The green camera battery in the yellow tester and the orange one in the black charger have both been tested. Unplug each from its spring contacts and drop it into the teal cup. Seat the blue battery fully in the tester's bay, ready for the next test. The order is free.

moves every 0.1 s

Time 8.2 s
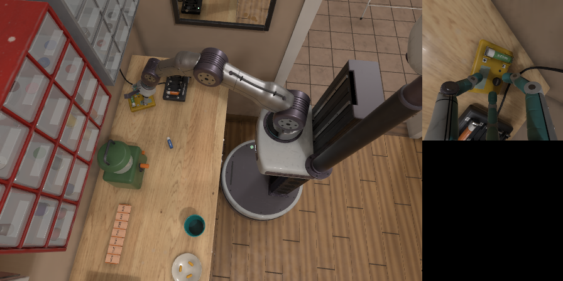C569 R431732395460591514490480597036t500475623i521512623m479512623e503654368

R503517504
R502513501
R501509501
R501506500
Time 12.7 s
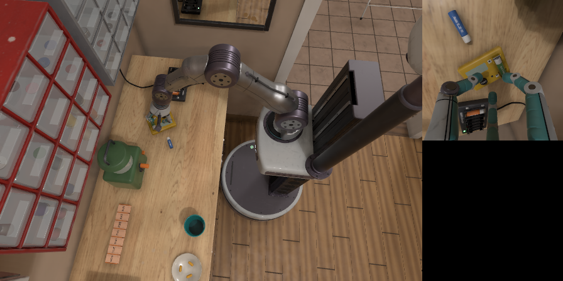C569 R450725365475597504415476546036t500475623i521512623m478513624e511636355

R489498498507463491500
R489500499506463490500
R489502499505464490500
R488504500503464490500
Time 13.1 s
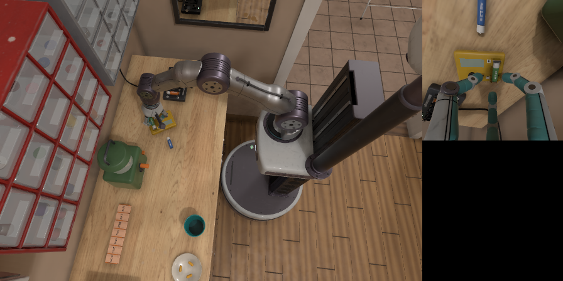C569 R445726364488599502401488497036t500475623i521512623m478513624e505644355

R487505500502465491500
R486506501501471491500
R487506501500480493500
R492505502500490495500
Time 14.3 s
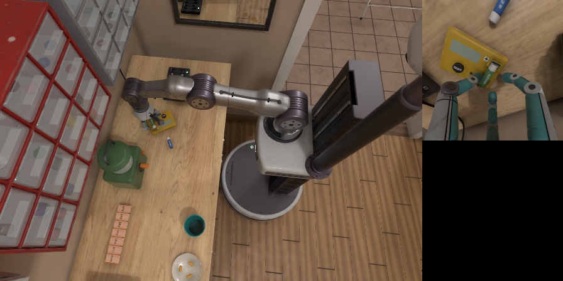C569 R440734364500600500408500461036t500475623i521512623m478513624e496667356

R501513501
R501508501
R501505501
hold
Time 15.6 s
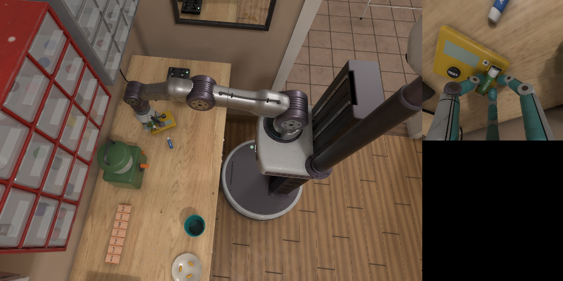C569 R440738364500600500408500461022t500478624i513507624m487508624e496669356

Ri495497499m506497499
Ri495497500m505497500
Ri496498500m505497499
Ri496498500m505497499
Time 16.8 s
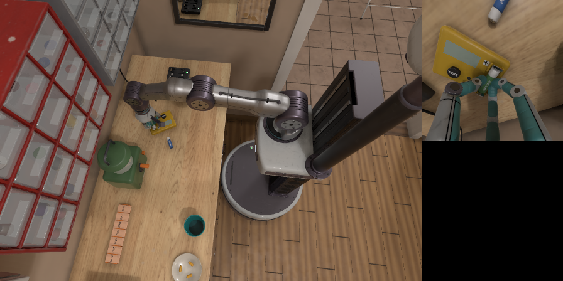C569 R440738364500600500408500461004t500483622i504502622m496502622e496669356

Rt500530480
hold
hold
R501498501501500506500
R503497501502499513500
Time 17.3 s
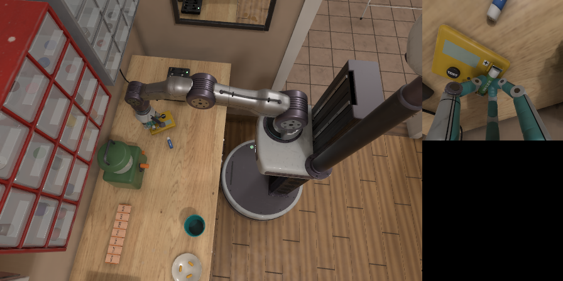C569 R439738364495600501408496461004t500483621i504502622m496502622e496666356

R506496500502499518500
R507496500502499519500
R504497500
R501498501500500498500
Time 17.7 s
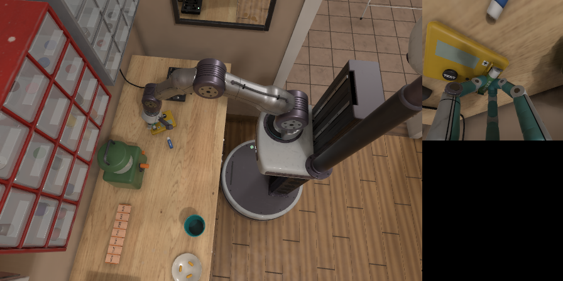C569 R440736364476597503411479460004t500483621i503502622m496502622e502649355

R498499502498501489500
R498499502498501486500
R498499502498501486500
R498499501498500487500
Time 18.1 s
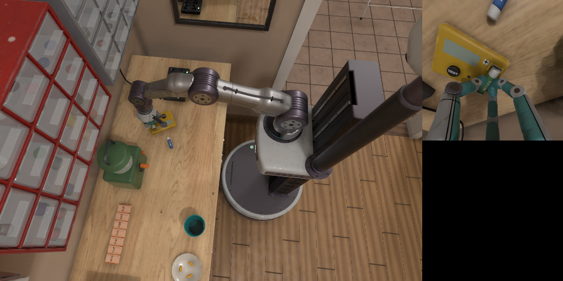C569 R439736364495600501408495461004t500483621i503502622m496502622e498660356

R500499501499500494500
R503498500500500504500
R504497500501500512500
R505496500502499514500
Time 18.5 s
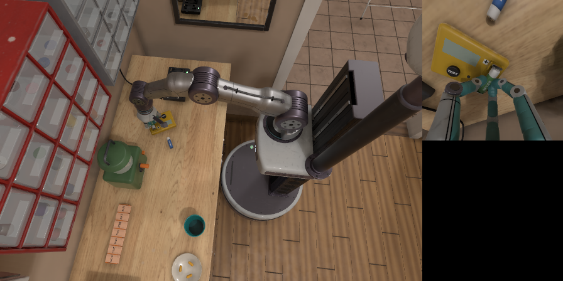C569 R440736364488599502408490461004t500483621i503502622m496502622e498659356

R504497501502499514500
R504497501502499513500
R502497501501500504500
R499497501499501492500
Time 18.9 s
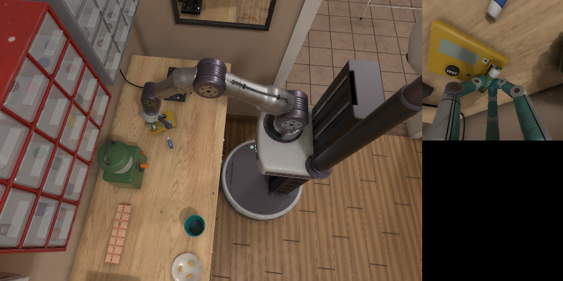C569 R440735364478597503410481460004t500483621i503502622m496502622e502649355

R497498501498501484500
R496499501498501482500
R499497501498500485500
R501496501499500492500
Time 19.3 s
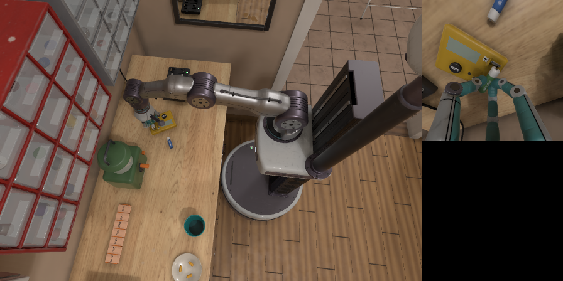C569 R439734364499600500408500461004t500483621i503502622m496502622e496665356

R502495501
hold
R502498501
hold
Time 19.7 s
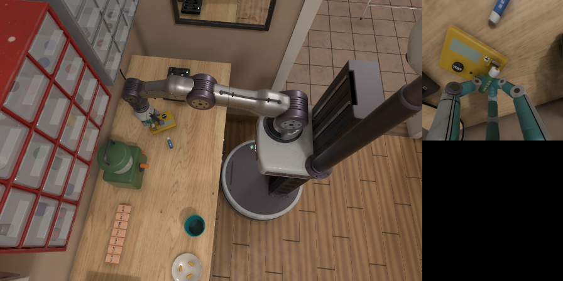C569 R440733364500600500408500461004t500483621i503502622m496502622e496668356

hold
R504492494500499500500
R508485486500498500500
R514481475500497500500
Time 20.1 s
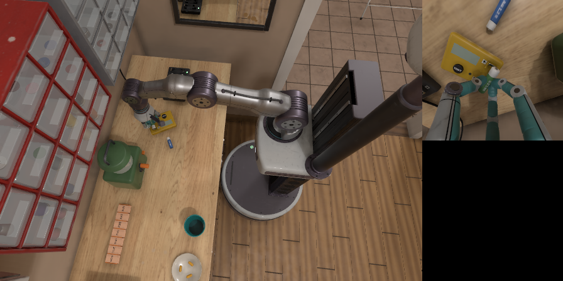C569 R441730361500600500409500460004t500483621i503502622m496502622e497663354

R518482467500496500500
R521482459500494500500
R523483456500493500500
R524484454500492499500
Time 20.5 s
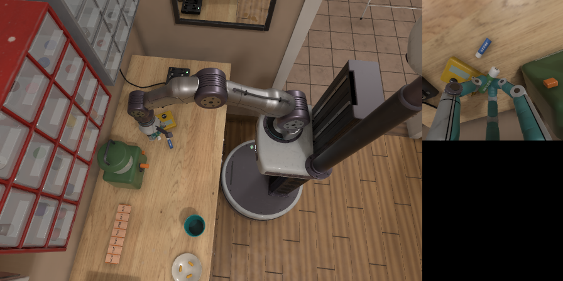C569 R449723344499600500412499452004t500483621i504502622m496502622e503647346

R524485453500492499500
R524486452500492499500
R524488452500492500500
R524489452500491500500
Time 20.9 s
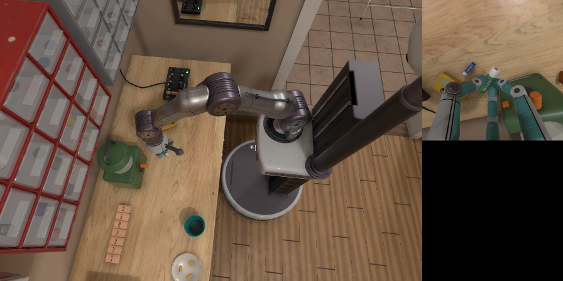C569 R458718324500600500418500443004t500483621i504502622m496502622e509639336

R524489452500491500500
R524490452500491500500
R524491452500491500500
R524492452500491499500
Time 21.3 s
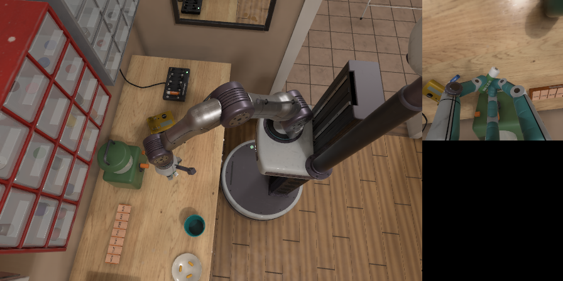C569 R467715304500600500426500433004t500483621i504502622m496502622e516634326

R524493451500492500500
R523495451500492500500
R523496452500492500500
R523498452500493500500
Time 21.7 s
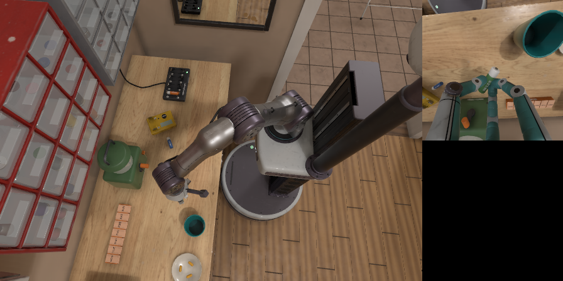C569 R475713284500600500434500425004t500483621i504502622m496502622e520635315

R523500453500494500500
R521502457500495500500
R519505462500496500500
R515509470
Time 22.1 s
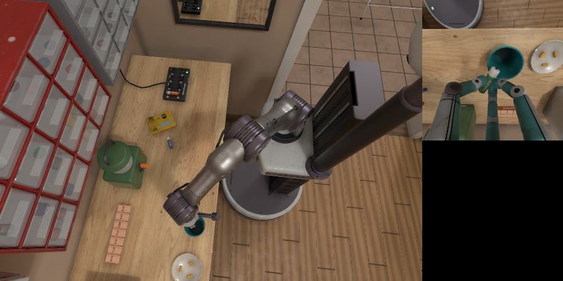C569 R483714267501600501439501421004t500483621i504502622m496502622e524640305

R512512476
R508513485
R505512492
R502508498499499501500
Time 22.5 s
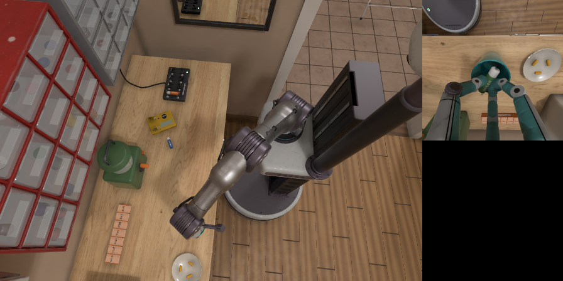C569 R486719261500600501439501421004t500483621i504502622m496502622e525644300

hold
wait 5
R500500502
hold
hold
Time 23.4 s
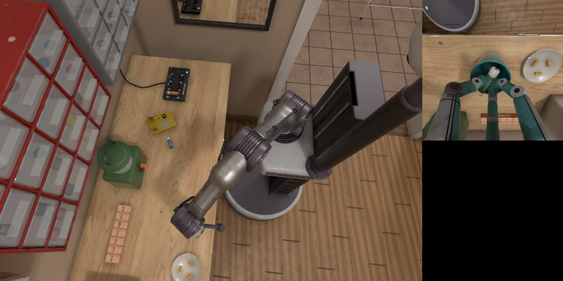C569 R486720261500600500440500420004t500483621i504502622m496502622e525644301

hold
Rt500527483i470483466m529483467
Rt500517492i484491485m516491485
Rt500503500i505503499m495503499
Rt500498501i513508501m487508501
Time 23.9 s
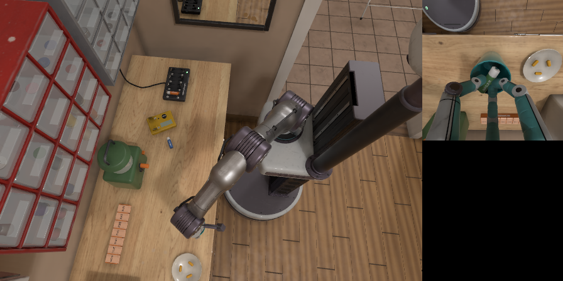C569 R486720261500600500440500420008t500481623i506503621m494503621e525644301

Rt500498501
Ri512507502m489507502
Rt500499501i505503501m495503501
hold
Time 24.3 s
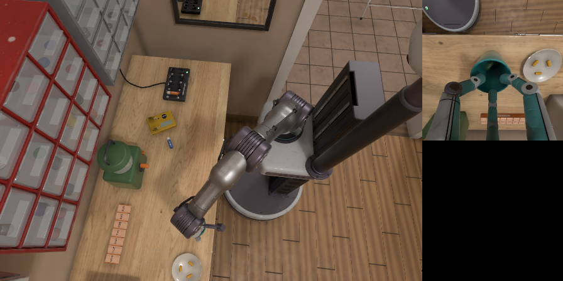C569 R486720261500600500440500420027t500480623i518510623m482510623e525644301

hold
Ri499500500
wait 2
R499494509m501500500
R497489519500499500500t500495499i504502500m496502500
R494488532500497500500
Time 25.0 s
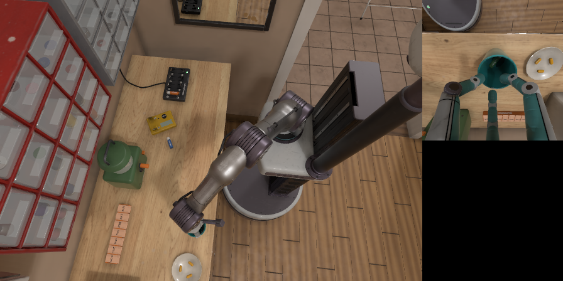C569 R485717265500600500440500420030t500478623i519511623m481511623e525641303

R493491541500496500500t500496500
R491495548500495500500i502501500
R490497553500495499500
R489499555500494499500
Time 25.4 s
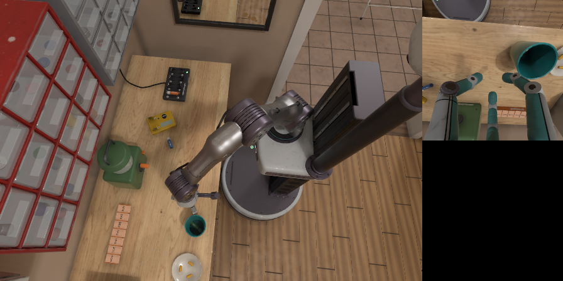C569 R481715285500600500446500416036t500475623i521512623m479512623e524633313

R490499555500494499500
R490501555500493499500
R490501555500493500500
R489502555500493500500
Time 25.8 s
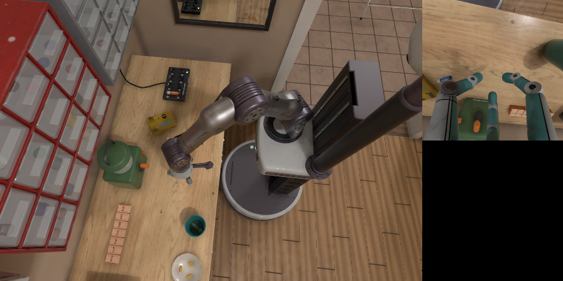C569 R477716306499600500454500411036t500475623i521512623m479512623e523628325

R489502554500493500500
R489503554500492499500
R490504554500492500500
R490504555500493500500
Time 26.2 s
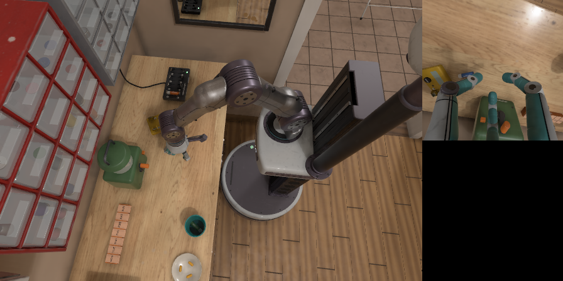C569 R473717328500600500464500407036t500475623i521512623m479512623e520627335

R489504555500493500500
R489505555500493500500
R489506554500493500500
R489505554500493500500
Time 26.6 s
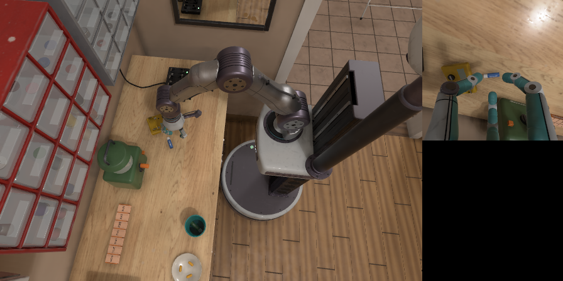C569 R469719350500600500473500404036t500475623i521512623m479512623e517628346

R489506555500493500500
R489506555500493500500
R489507555500494500500
R489508554500495501500
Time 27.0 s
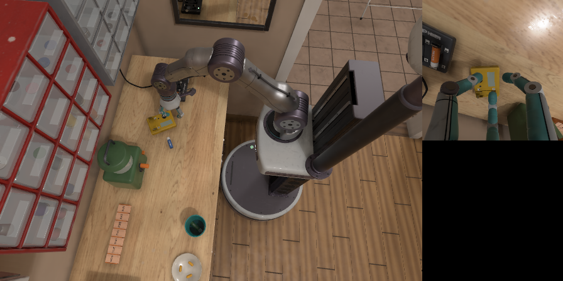C569 R465722371501600500482500402036t500475623i521512623m479512623e513634358

R489508552500495501500
R490508548500496501500
R491508543500497501500
R493509537
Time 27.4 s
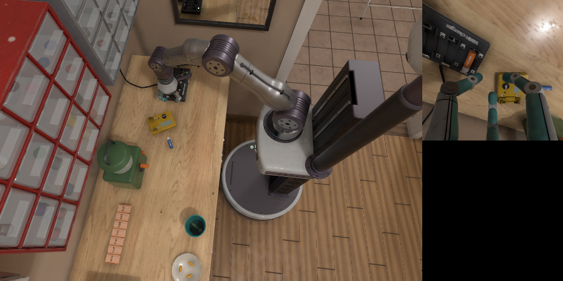C569 R462725390500600500487500401036t500475623i521512623m479512623e510642369

R494509530
R496508522
R497508515
R499505508
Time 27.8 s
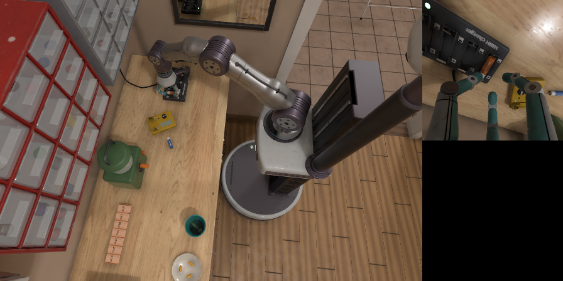C569 R460729398500600500487500401036t500475623i521512623m479512623e508649374

hold
hold
R501499500500500500500
hold
hold
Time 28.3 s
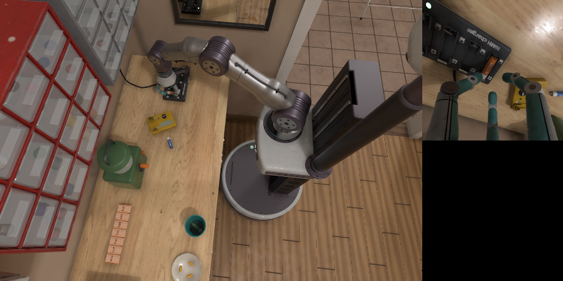C569 R460729398500600500487500401036t500475623i521512623m479512623e508650375

R503507503
R505515504
R505518504
R502515502
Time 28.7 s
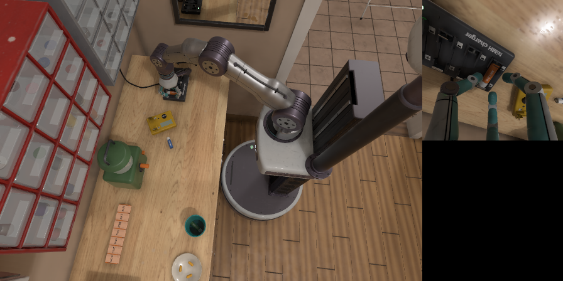C569 R461735399500600500487500401036t500475623i521512623m479512623e507651376

R501510500
R501506500
R501503500
hold
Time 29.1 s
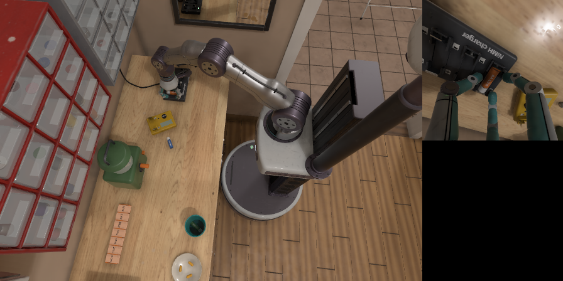C569 R461737399500600500487500401036t500475623i521512623m479512623e507653376

hold
Rt500505500i496498500m504498500
hold
Rt500506500i496498500m504498500
Ri496497500m504498500
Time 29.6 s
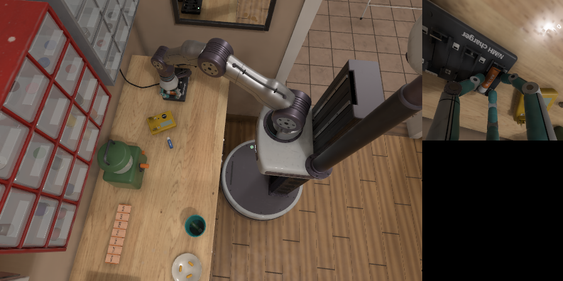C569 R461737399500600500487500401029t500479624i518510623m482510623e507653376

Rt500500499i496497500m504498500
Ri496497500m504498500
Ri495497500m504498500
Ri495497500m504498500
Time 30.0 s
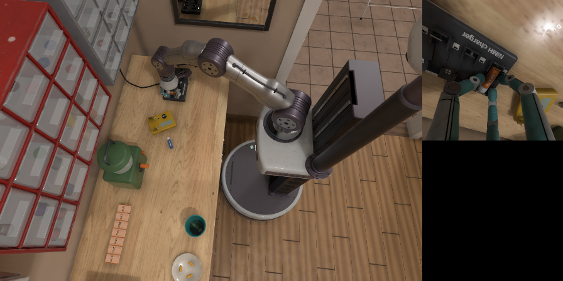C569 R461737399500600500487500401022t500479623i514508623m486508623e507653376

Ri495497500m504497500
Rt500500501i495497500m505497500
Ri495497500m505497500
Ri495497499m505497499
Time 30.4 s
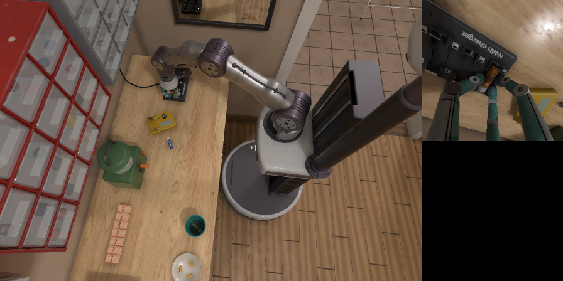C569 R461737399500600500487500401015t500478624i508505624m490506624e507653376

Rt500500499i495497499m505497499
Ri496498500m505497500
Ri497498500
Rt500507498i492495495m507496495
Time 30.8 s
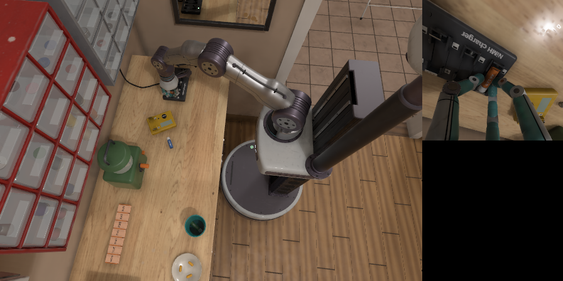C569 R461737399500600500487500401010t500478623i505503624m494503624e507653376

Rt500520491i477487480m522487481
Rt500530482i467481462m532482464
Rt500531479i466480457m533481459
Rm533481460
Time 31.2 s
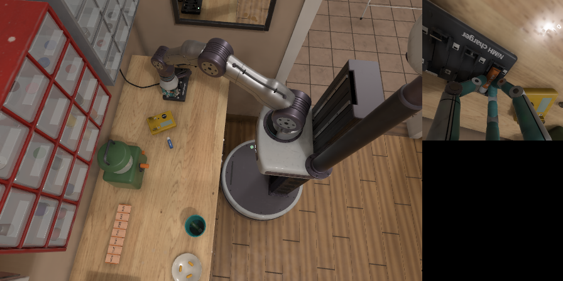C569 R461737399500600500487500401004t500483621i503502623m496502622e507653376

Rt500529481
hold
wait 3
R502500499
hold
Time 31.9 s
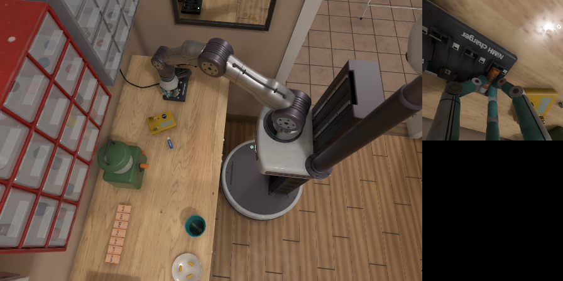C569 R461737399500600500487500401004t500483621i503502623m496502622e507653376

hold
hold
R502499500503500507500
R503497499506500513500
R504496499508500517500
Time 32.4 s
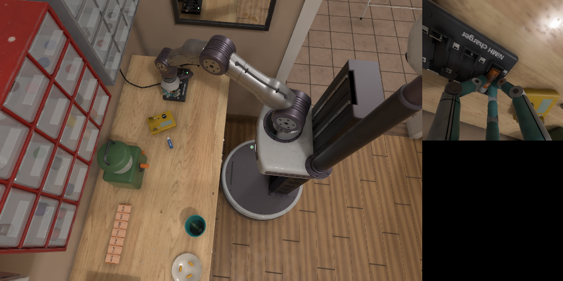C569 R461737399492600504487503401004t500483621i503502623m496502622e509648375

R504496499507501515500
R502496500502500504500
R499495501496500492500
R497495502493499484500
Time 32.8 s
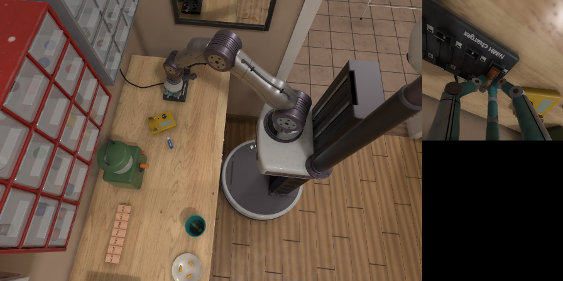C569 R462735399485599508487506401003t500483621i503502623m496502622e511644374

R498495502492500484500
R499494501495500489500
R500493501
R501495500
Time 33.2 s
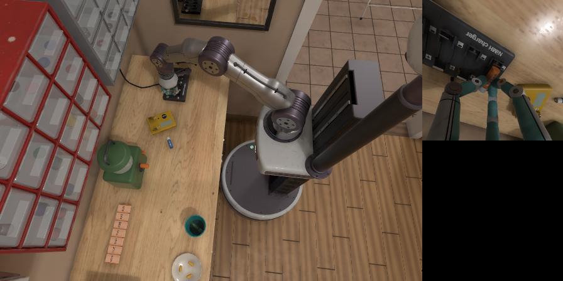C569 R461733399500600500487500401003t500483621i503502623m496502622e508651376

hold
R501499500
hold
hold
R503493492
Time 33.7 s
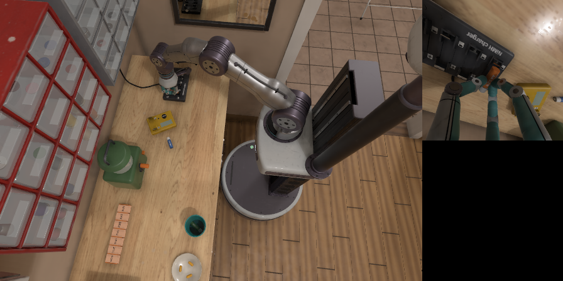C569 R461733399500600500487500401003t500483621i503502623m496502622e508651375

R505486482500502500500
R507482470500503500500
R509483462500504500500
R511484454500505500500
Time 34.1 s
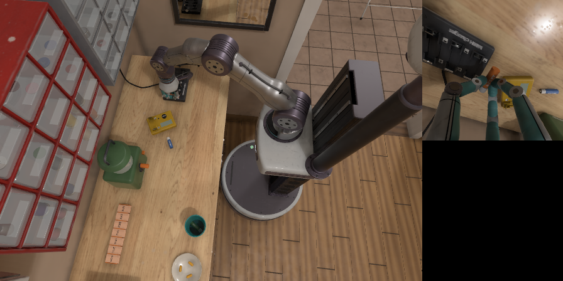C569 R463727389500600500484500401003t500483621i503502623m496502622e510642369

R512485449500505500500
R512486446500506500500
R512488446500507499500
R512489446500507499500
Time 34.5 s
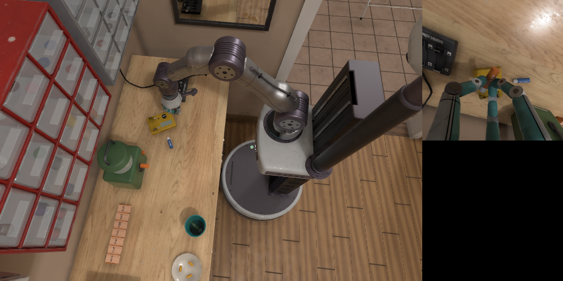C569 R467721367499600500476500403003t500483621i503502623m496502622e514632357

R512489446500507499500
R512490446500507500500
R512490446500508500500
R512491446500508500500
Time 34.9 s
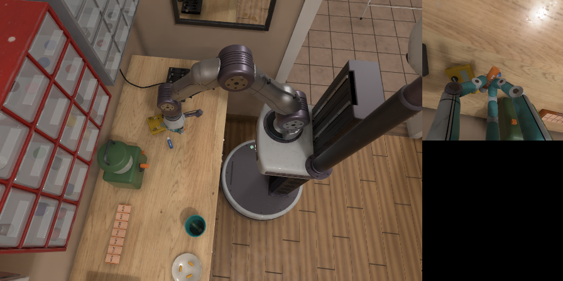C569 R471718345500600500466500406003t500483621i503502623m496502622e519627345

R512492446500508500500
R512493446500508500500
R512493446500508500500
R511493446500508500500
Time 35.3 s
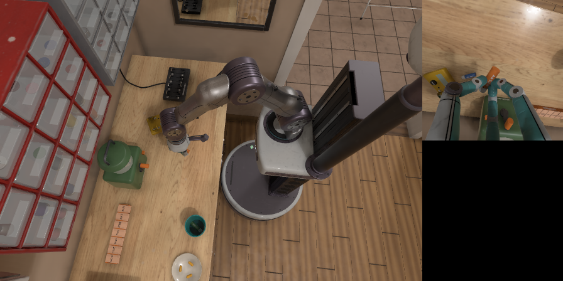C569 R475715323500600500456500410003t500483621i503502623m496502622e522625335

R511494445500507500500
R511495445500507500500
R511496445500507500500
R511497445500507500500
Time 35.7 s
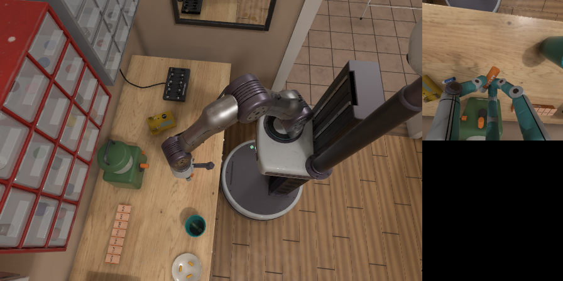C569 R479713301500600500447500415003t500483621i503502623m496502622e524627324

R511498445500506500500
R511500446500506500500
R511502447500505501500
R510504451499504501500
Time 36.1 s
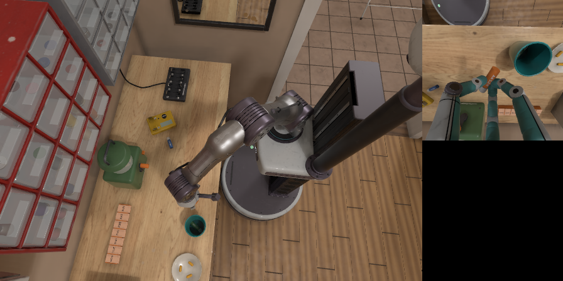C569 R483713279501600501440501420003t500483621i503502623m496502622e525633312

R509506456499503501500
R507509464
R506511471
R504513481
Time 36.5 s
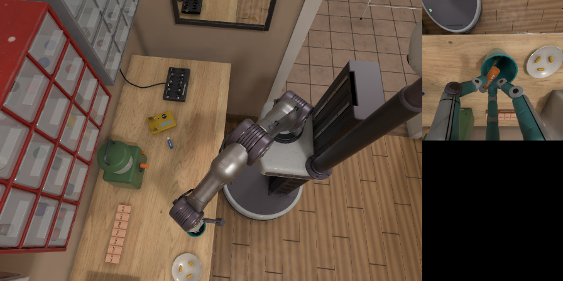C569 R486716263500600500438500421003t500483621i503502623m496502622e525641303

R502513490500500500500
R501508497
hold
hold
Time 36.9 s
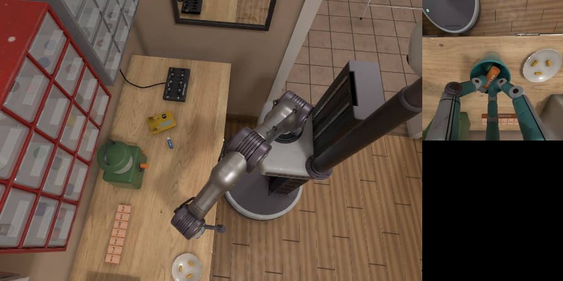C569 R486720261500600500438500421003t500483621i503502623m496502622e525644300

hold
hold
hold
R500500501
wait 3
Rt500526484i469482464m530483466
Rt500516493i483490484m516491485
Rt500503500i505503497m495503498
